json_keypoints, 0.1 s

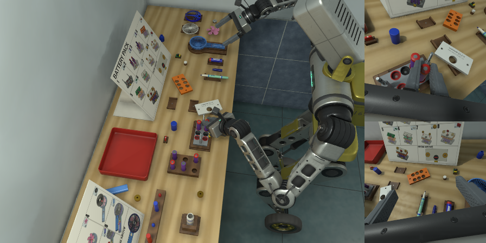R 458 -299 231, 76 30 -57, 37 -93 0, 110. L 469 79 89, 60 -51 -62, -64 -77 0, 17. Base. Camera 428 859 1224, 10 -55 -83, -99 -17 -1
{"right": {"points": [367.0, -336.0, 299.2, 434.2, -239.2, 230.3, 482.7, -359.8, 230.9]}, "left": {"points": [396.4, 139.6, 162.7, 456.6, 64.6, 88.6, 480.4, 93.0, 88.5]}, "base": [0.0, 0.0, 0.000]}

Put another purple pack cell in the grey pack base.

{"right": {"points": [367.0, -336.1, 299.3, 434.2, -239.3, 230.4, 482.7, -359.9, 231.0]}, "left": {"points": [395.7, 139.7, 155.1, 458.6, 67.8, 81.0, 477.2, 90.0, 81.0]}, "base": [-0.1, 0.0, 0.000]}
